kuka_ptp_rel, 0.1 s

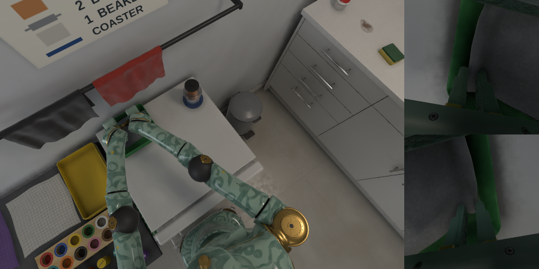R joints 95 -15 -52 9 49 -63 -44, 798 -47 879, 61 0 -79, 79 0 61, 13. L joints 93 -10 -61 18 57 -65 -41, 802 53 883, 62 -1 -78, -78 1 -62, 13. Torso joints 224. Base. Camera 307 -72 1795, 25 -18 -95, -58 -82 0

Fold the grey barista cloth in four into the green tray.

R: PTP_REL {A1 -1.18, A2 2.55, A3 -1.00, A4 6.20, A5 1.02, A6 -3.21, A7 3.14}
L: PTP_REL {A1 -0.73, A2 1.97, A3 0.05, A4 4.87, A5 0.08, A6 -2.73, A7 2.70}
